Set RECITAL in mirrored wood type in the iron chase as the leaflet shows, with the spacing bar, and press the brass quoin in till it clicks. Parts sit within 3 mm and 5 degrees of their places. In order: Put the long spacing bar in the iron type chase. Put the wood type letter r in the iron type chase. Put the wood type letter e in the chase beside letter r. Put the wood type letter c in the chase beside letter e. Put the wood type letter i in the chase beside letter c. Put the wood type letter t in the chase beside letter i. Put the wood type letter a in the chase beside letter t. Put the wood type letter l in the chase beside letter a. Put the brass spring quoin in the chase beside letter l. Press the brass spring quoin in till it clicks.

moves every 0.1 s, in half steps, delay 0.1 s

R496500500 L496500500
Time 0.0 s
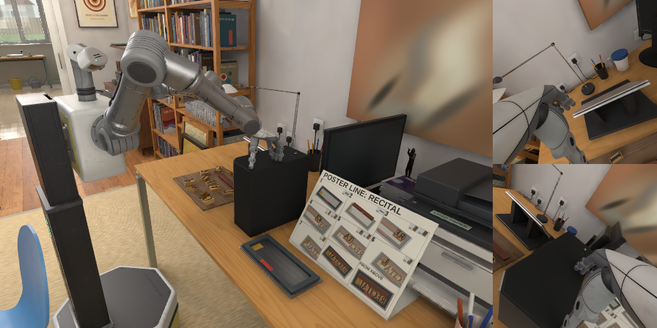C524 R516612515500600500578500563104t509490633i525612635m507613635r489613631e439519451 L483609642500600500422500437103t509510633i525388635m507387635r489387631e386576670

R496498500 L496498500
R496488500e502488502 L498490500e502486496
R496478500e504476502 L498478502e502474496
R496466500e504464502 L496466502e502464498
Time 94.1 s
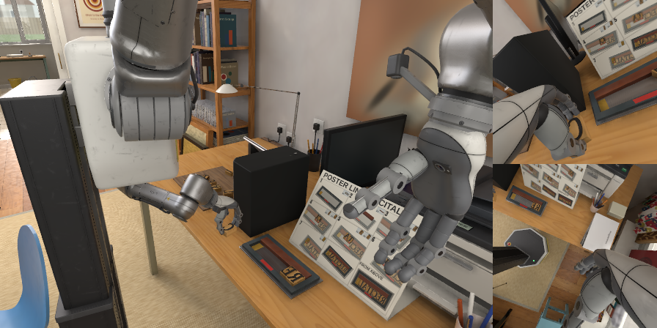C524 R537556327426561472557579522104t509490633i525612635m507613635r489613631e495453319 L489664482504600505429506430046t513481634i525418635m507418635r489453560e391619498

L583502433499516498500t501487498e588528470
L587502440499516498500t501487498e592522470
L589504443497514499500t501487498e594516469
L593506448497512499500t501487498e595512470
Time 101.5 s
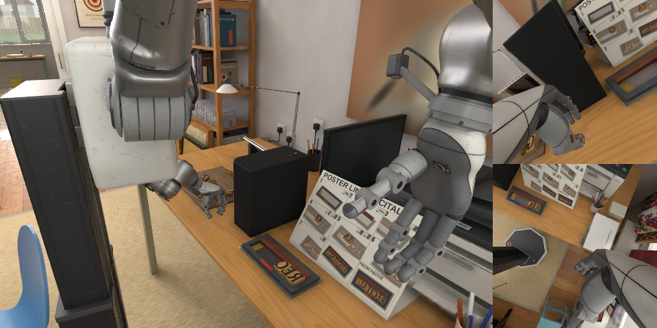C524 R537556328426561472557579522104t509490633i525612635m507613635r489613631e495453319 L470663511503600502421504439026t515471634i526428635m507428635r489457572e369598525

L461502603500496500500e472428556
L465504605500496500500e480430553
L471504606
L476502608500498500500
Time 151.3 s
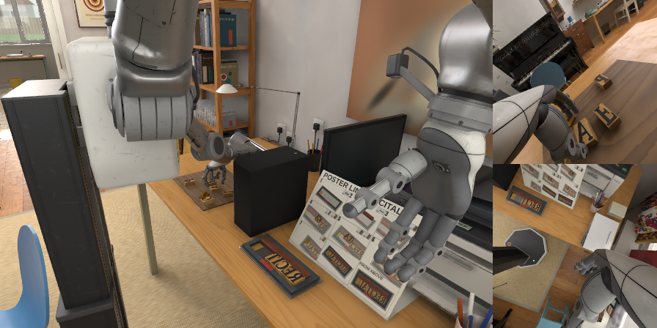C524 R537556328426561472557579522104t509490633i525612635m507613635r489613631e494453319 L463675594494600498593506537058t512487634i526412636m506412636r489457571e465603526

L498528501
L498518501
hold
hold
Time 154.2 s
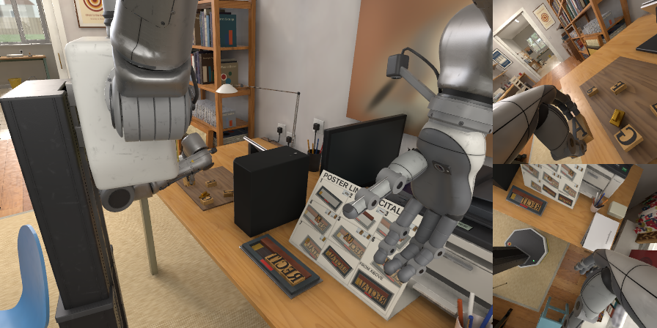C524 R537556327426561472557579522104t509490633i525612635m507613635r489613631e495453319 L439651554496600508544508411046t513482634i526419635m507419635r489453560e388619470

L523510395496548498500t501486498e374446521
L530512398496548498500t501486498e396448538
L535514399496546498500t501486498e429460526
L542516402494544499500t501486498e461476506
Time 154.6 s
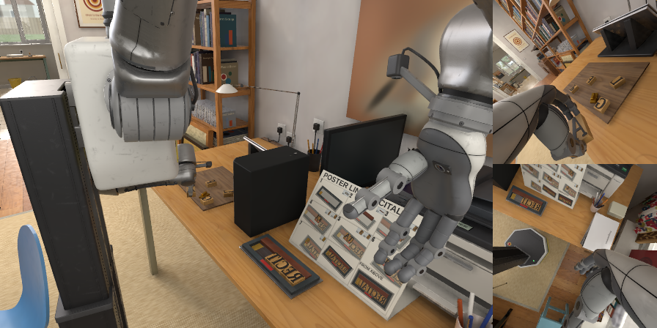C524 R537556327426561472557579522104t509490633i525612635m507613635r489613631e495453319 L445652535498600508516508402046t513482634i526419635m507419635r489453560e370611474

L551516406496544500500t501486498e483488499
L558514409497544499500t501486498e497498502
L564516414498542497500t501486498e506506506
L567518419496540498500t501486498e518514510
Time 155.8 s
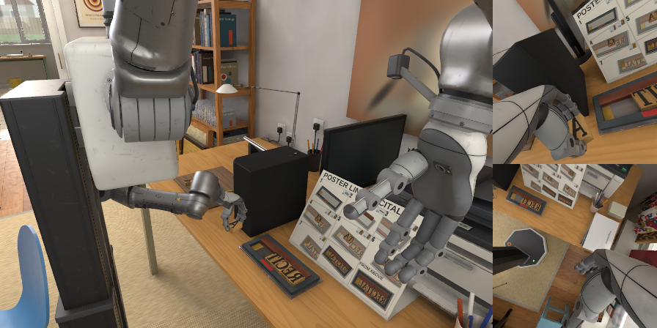C524 R537556327426561472557579522104t509490633i525612635m507613635r489613631e495453319 L492661487503600505436506423046t513482634i526419635m507419635r489453560e386619483

L592522455499532498500t501486498e585520526
L586524457497530499500t501486498e591514546
L573532463497526499500t501486498e581508545
L557542473499522498500t501486498e562504527
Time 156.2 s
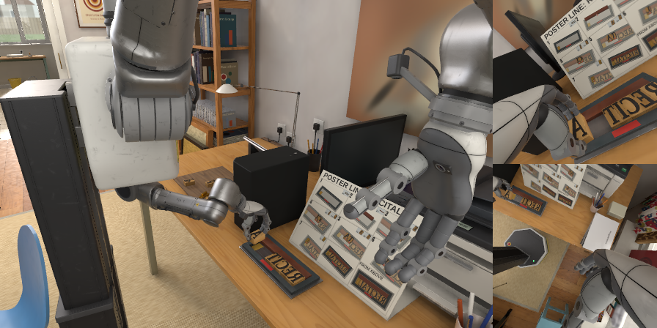C524 R537556327426561472557579522104t509490633i525612635m507613635r489613631e495453319 L513666476504600504420506441046t513482634i526419635m507419635r489453560e409624493

L534542483499514498500t501486498e534502509
L513534494t501486498e517500504
L502522499t501486498
Lt501486498
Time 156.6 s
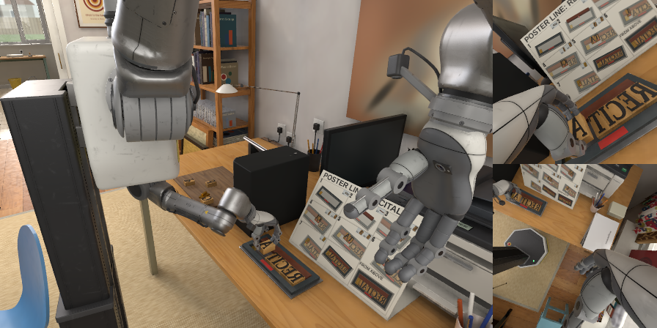C524 R537556327426561472557579522104t509490633i525612635m507613635r489613631e494453319 L518673474505600504416506446046t513482634i526419635m507419635r489453560e414624494

L498504501t501486498
Lt501486498
Lt501486498
Lt501486498
Lt501486498
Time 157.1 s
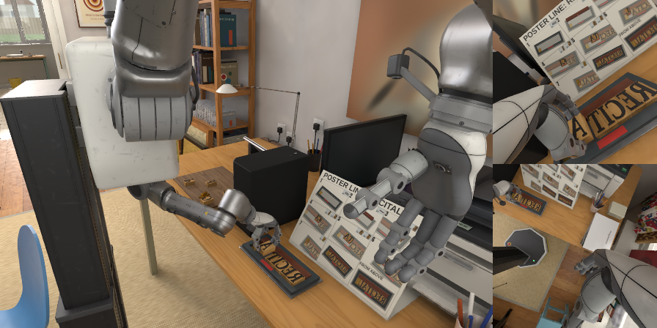C524 R537556327426561472557579522104t509490633i525612635m507613635r489613631e495453319 L518674474505600504416506446046t513482634i526419635m507419635r489453560e414624494

Lt501486498
L498502501t501486498
L498510501t501486498
L499516503t501486498
L499516503t501486498
L500512504t501486498
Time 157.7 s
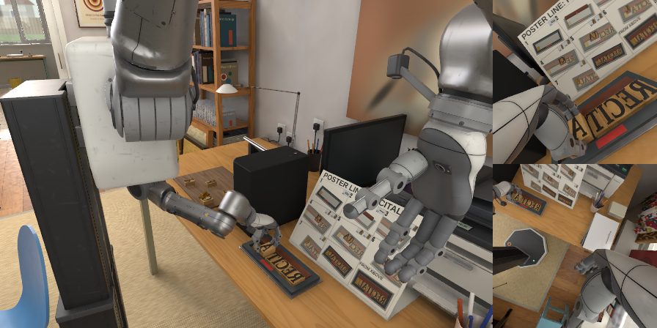C524 R537556327426561472557579522104t509490633i525612635m507613635r489613631e495453319 L519676474505600504416506446046t513482634i526419635m507419635r489453560e414624494

L500508504t501486498
L499508503t501486498
L500510500t501486498
L499510498t501486498
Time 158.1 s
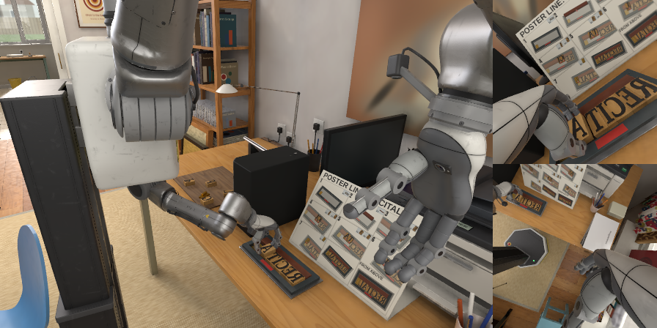C524 R537556327426561472557579522104t509490633i525612635m507613635r489613631e495453319 L519677475505600504416506446046t513482634i526419635m507419635r489453560e414624494

L500508496
L501506494
L502504496
hold
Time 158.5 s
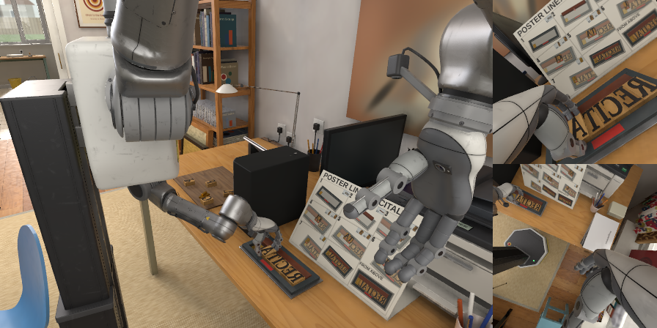C524 R537556328426561472557579522104t509490633i525612635m507613635r489613631e495453319 L520678474505600504416506446046t513482634i526419635m507419635r489453560e415624493

hold
Lt501490499i499505500m499505499
L498504501t500497500i500502500m500502500
Lt500501500i500499500m501500500
Lm500499500
Li500499500
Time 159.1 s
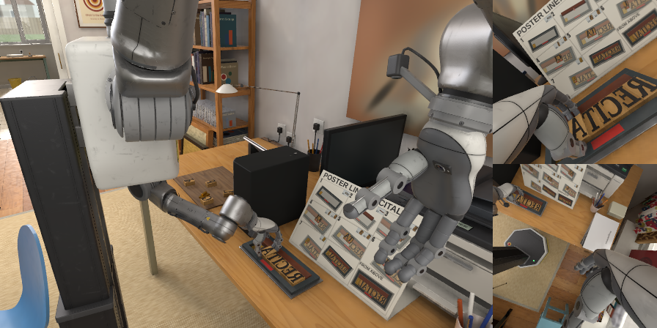C524 R537556327426561472557579522104t509490633i525612635m507613635r489613631e495453319 L520679474505600504416506446048t513483634i526419636m507419636r489453560e415624493

Lt500501500i500499500m500499500
Lt500503500i500497500m500497500
L497500499t499506500i500494500m500494500r500501503
L497482499r500501506
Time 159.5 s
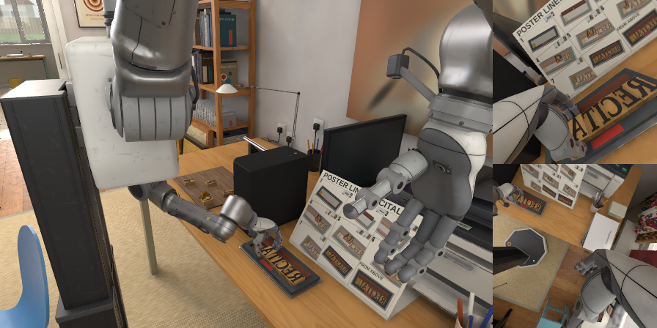C524 R537556327426561472557579522104t509490633i525612635m507613635r489613631e495453319 L520679474505600504416506446052t513485634i526416636m507416636r489453560e415624493

L494462502t500502500r500501506
L480446506t500499500r500501506e485498510
L459440510t500498500r500502505e469496515
L431454518
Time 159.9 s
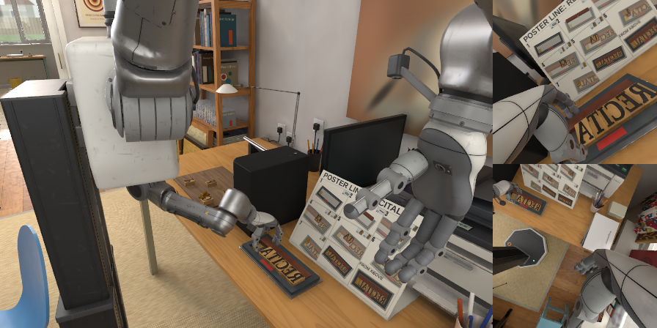C524 R537556327426561472557579522104t509490633i525612635m507613635r489613631e494453319 L517670474506600504416507446060t512488634i526412636m507412636r489455568e411623495

L406476524r500501502
L394490532
L394494539500502500500e400464540
L399498550501504502500e404454554
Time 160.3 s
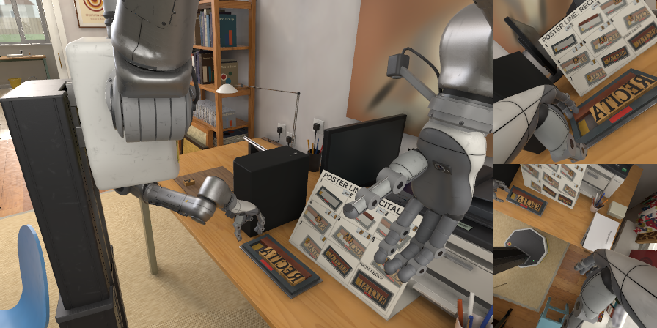C524 R537556328426561472557579522104t509490633i525612635m507613635r489613631e494453319 L500664478506600503416507446059t512487634i526412636m507412636r489457571e395620498

L405500559499506503500e407444562
L412502570498508501500e412434570
L420502579500508500500e421426577
L428502588500510500500e433418581
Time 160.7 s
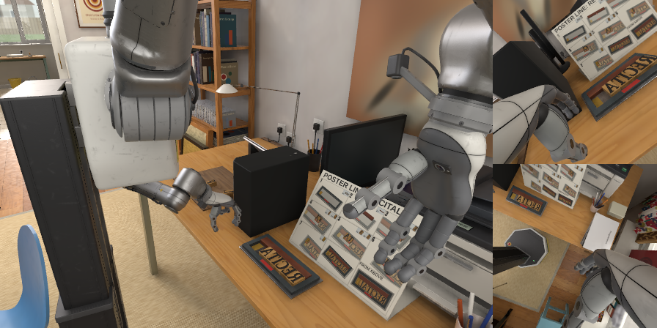C524 R537556328426561472557579522104t509490633i525612635m507613635r489613631e495453319 L478663493505600503413506450059t512487634i526412636m507412636r489457571e371604516

L436502593500512500500e444410583
L449502599500512500500e458408583
L459502602500512500500e471408580
L468504606500514500500e484412575
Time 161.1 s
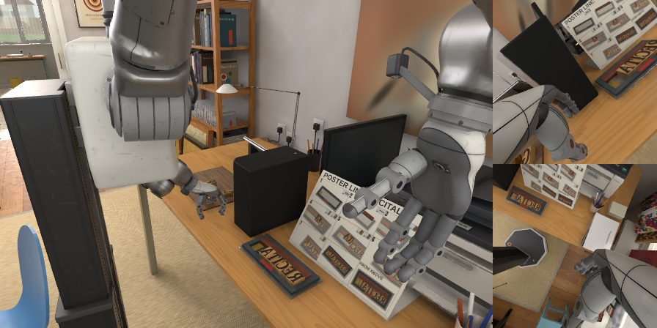C524 R537556328426561472557579522104t509490633i525612635m507613635r489613631e495453319 L466663513505600502409506458059t512487634i526412636m507412636r489457571e362585533

L476506610502514499500e494418568
L486506611502512499500
L494504610500512500500
L506504610500512500500
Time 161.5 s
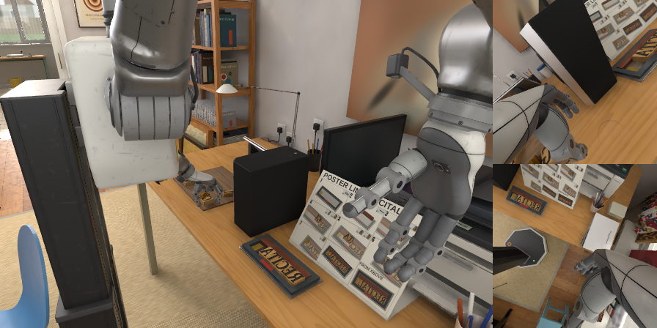C524 R537556328426561472557579522104t509490633i525612635m507613635r489613631e495453319 L462664537505600502406506467059t512487634i526412636m507412636r489457571e363571546

L516504611500512500500
L526504607502510499500
L535504603502508499500
L545504600500506500500
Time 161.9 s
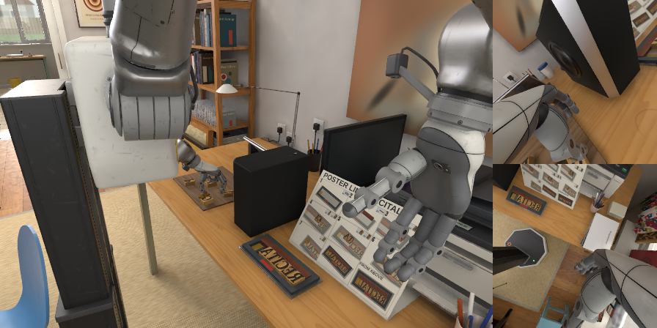C524 R537556328426561472557579522104t509490633i525612635m507613635r489613631e495453319 L466664557506600501403506475059t512487634i526412636m507412636r489457571e368566553

L552506593500504500500
L552516581502504499500
L543526563
L525532536
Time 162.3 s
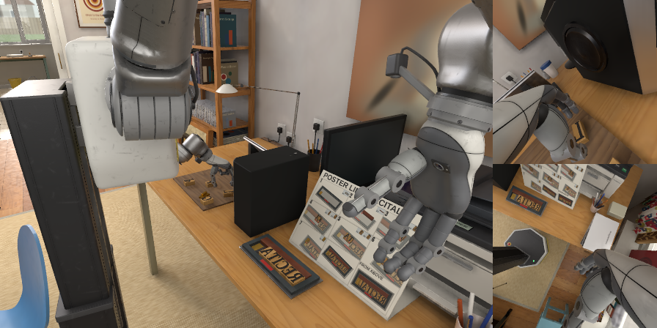C524 R537556328426561472557579522104t509490633i525612635m507613635r489613631e495453319 L476667577506600501402506479059t512487634i526412636m507412636r489457571e382565561

L509532513
L501520502
L499508498
hold
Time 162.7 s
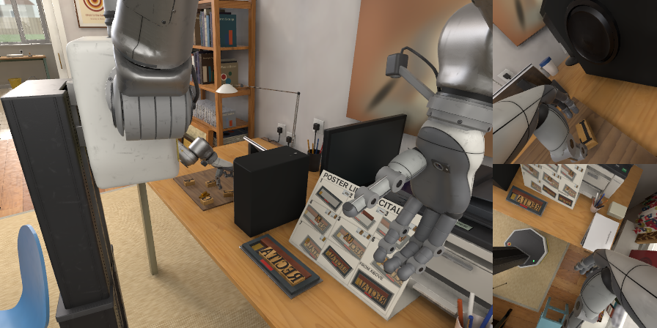C524 R536556328426561472557579522104t509490633i525612635m507613635r489613631e495453319 L480672582506600501402506479059t512487634i526412636m507412636r489457571e387571561

hold
hold
L497514499
L497528499
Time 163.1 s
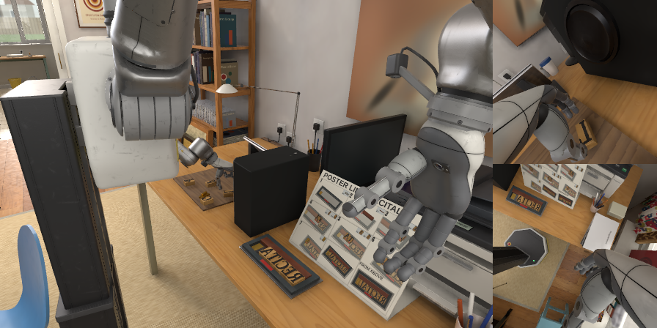C524 R537556328426561472557579522104t509490633i525612635m507613635r489613631e495453319 L480673582506600501402506479059t512487634i526412636m507412636r489457571e387571561

L499532498
L499528498
L501516497
L499506498
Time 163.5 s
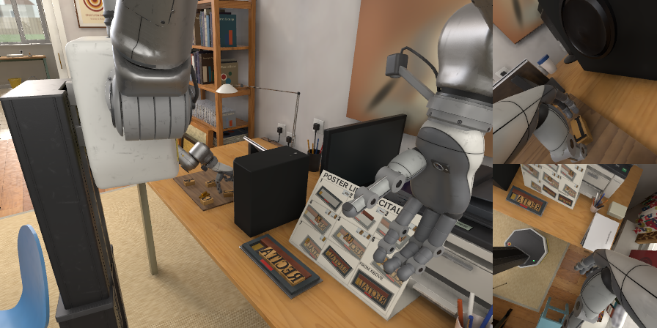C524 R537556328426561472557579522104t509490633i525612635m507613635r489613631e495453319 L480679582506600501402506479059t512487634i526412636m507412636r489457571e388576558

hold
hold
Lt500498500i500502500m500502500
L500504500t501495500i500505500m500506500
hold
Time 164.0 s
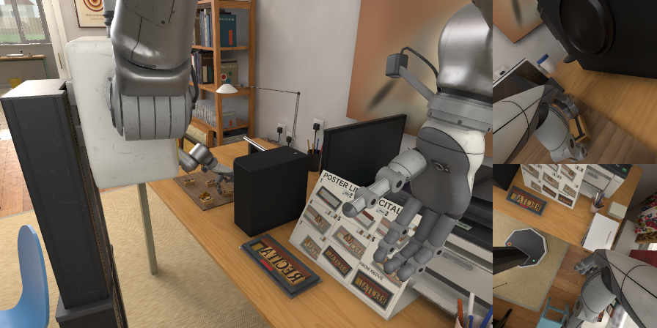C524 R537556328426561472557579522104t509490633i525612635m507613635r489613631e495453319 L480679582506600501402506479055t513485634i526414636m507414636r489457571e388577558

Lt501496500i500505500m500506500
L497500499t501496500i500506500m500506500
L497496499t500501500i500506500m500501500
L499482498t500498500i499501500m500502499
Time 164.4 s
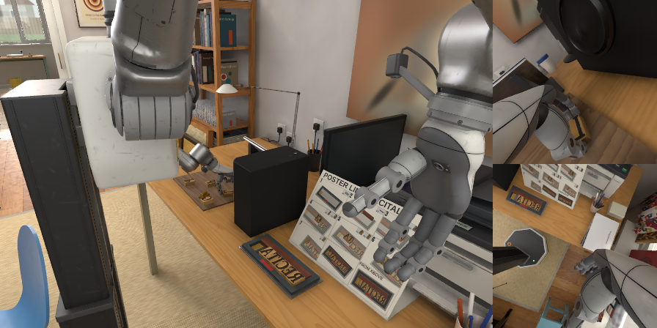C524 R537556328426561472557579522104t509490633i525612635m507613635r489613631e495453319 L480679582506600501402506479048t513483634i526419636m507419636r489457571e388577558

L498462497t501492499i499502499m500503498r500500499
L491444487t501486498i499503499m500506498r500500497
L482436471500498500500t501485498i500505499m500506498
L467448445500494500500t501486498i500507499m500508498r500500497e457446506
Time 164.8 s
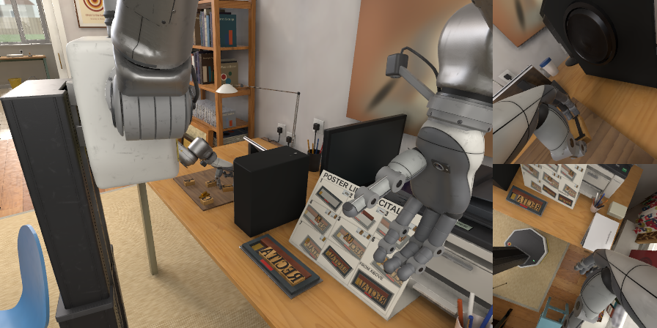C524 R537556328426561472557579522104t509490633i525612635m507613635r489613631e495453319 L479670580506600502402506479046t513482634i526419635m507419635r489457569e386570561

L457466421500492500500t501486498r500500497e446464489
L451480405498492501500t501486498i499507499r500500497e442484476
L451486401497492499500t501486498r500500497e442494468
L456490398499490498500t501486498r500499497
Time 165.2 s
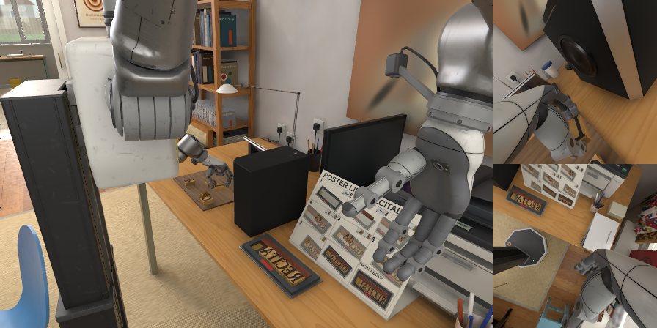C524 R536556328426561472557579522104t509490633i525612635m507613635r489613631e495453319 L470662564505600502404506473046t513482634i526420635m507420635r489457565e375563559

L464492395500490500500t501486498r500499497
L471496391500490500500t501486498r500499497
L478498388500490500500t501486498r500499498
L488498389500490500500t501486498e478544455
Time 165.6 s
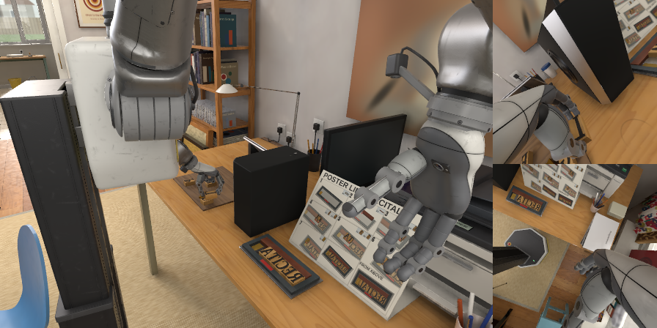C524 R537556328426561472557579522104t509490633i525612635m507613635r489613631e495453319 L463660541506600503406506466046t513482634i526420635m507420635r489455562e364567550

L497500391500490500500t501486498r500498499e489552453
L506502390498488501500t501486498e498566444
L516504390498488501500t501486498e504576436
L525506394500490500500t501486498e517582430
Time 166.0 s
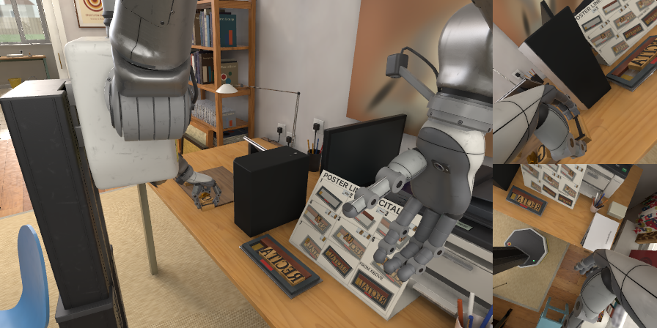C524 R537556328426561472557579522104t509490633i525612635m507613635r489613631e495453319 L464660515505600503410506457046t513482634i526420635m507420635r489453560e361584534

L533508396500492500500t501486498e528586425
L546510402500492500500t501486498m499507499e542588421
L558510409498492501500t501486498e557586421
L569512418498492501500t500486498e570582424
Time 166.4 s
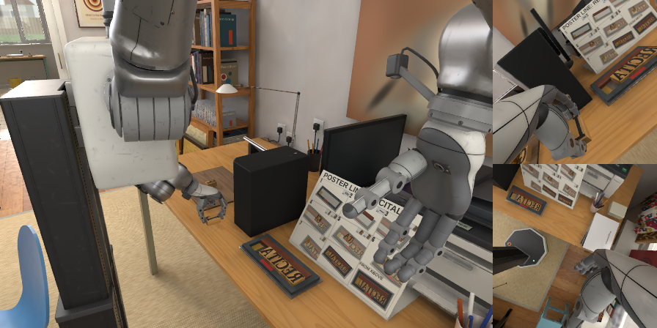C524 R537556328426561472557579522104t509490633i525612635m507613635r489613631e495453319 L474661494505600504413506451046t513482634i526420635m506420636r489453560e370603516

L580512428500492500500t500486498m500507498e582574431
L590512445500494500500t500486498
L597512459499496498500t500486498
L603512479t500486498
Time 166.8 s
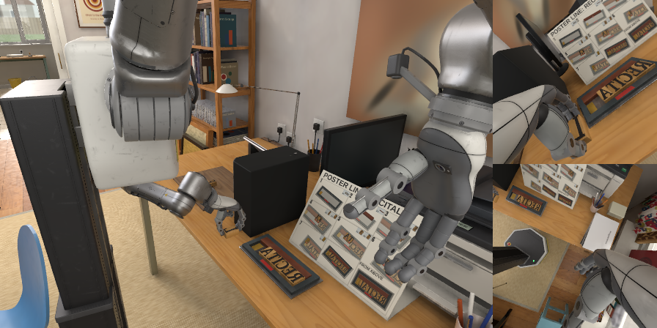C524 R537556327426561472557579522104t509490633i525612635m507613635r489613631e495453319 L493664481505600504416506447046t513482634i526420635m507420635r489453560e389617503

L603512494499498498500t500486498e604532484
L588524503t500486498i500506499e589522495
L566536507t500486498e567512497
L538538507t500486498
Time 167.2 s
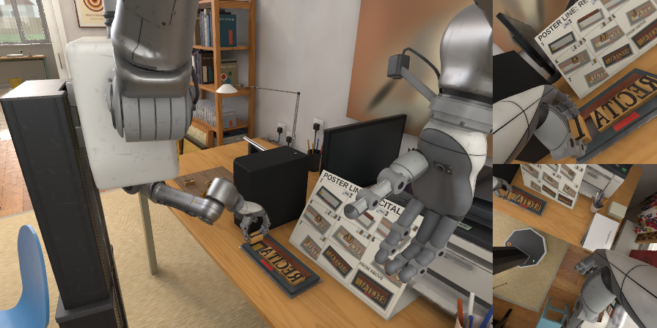C524 R537556328426561472557579522104t509490633i525612635m507613635r489613631e495453319 L511668480505600504416506446046t513482634i526420635m507420635r489453560e404622501

L512534504t500486498
L498522501t500486498
L496510500500500500500t500486498
Lt500486498
